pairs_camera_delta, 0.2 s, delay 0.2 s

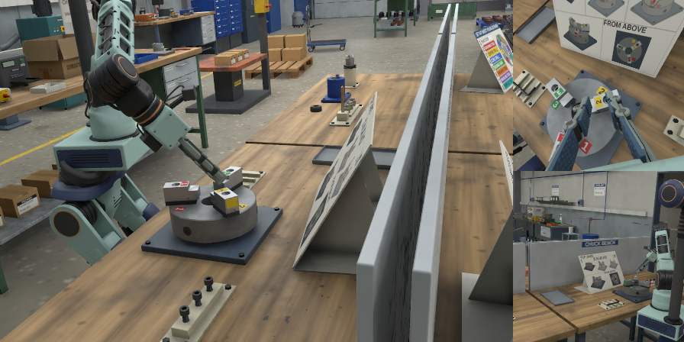R -92 1 1051, 59 60 54, 45 32 -84, 30. Base. Camera 540, -7 -93 -35

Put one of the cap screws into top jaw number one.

position x=-10 y=+44 z=-96 rotation rx=-1.8 ry=+31.9 rz=+9.8 | base forward=+0 left=+0 turn_left=+0.0
